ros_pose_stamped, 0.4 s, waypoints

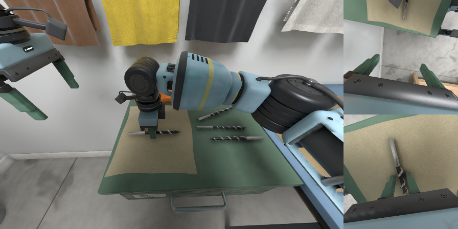R 491 65 820, -1 1 -100, 100 3 -1, 30. L 470 278 985, 1 0 -100, -100 0 -1, 110. Base. Head 0 45. Camera 242 0 1153, 71 0 -71, 0 -100 0
right_pose: {position: {x: 0.4914, y: 0.0647, z: 0.8195}, orientation: {x: -0.697, y: -0.717, z: 0.000, w: 0.006}}
right_gripper: {position: 0.0302}
left_pose: {position: {x: 0.4703, y: 0.2779, z: 0.9851}, orientation: {x: -0.706, y: 0.709, z: -0.007, w: 0.003}}
left_gripper: {position: 0.1100}
base: {forward: 0.0000, left: 0.0000, turn_left: 0.000}
head: {pan: -0.002, tilt: 0.785}

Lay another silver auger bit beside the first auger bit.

right_pose: {position: {x: 0.4912, y: 0.0589, z: 0.8479}, orientation: {x: -0.694, y: -0.720, z: 0.001, w: -0.001}}
left_pose: {position: {x: 0.4702, y: 0.2779, z: 0.9853}, orientation: {x: -0.706, y: 0.709, z: -0.007, w: 0.004}}
head: {pan: -0.003, tilt: 0.783}
